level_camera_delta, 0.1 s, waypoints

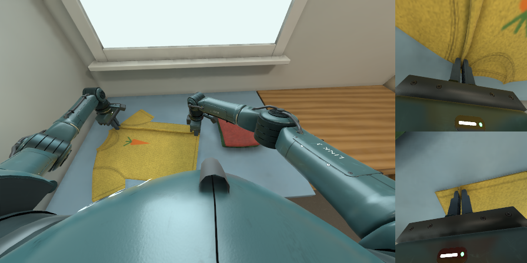R -7 551 423, -2 100 0, -11 0 -99, 5. L -439 551 466, -1 100 0, -11 0 -99, 5. Base. Head 5 52. Camera 565, 0 79 62, 100 0 0

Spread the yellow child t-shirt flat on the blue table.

R501499500499499499501 L500500500501499499501 B499500500
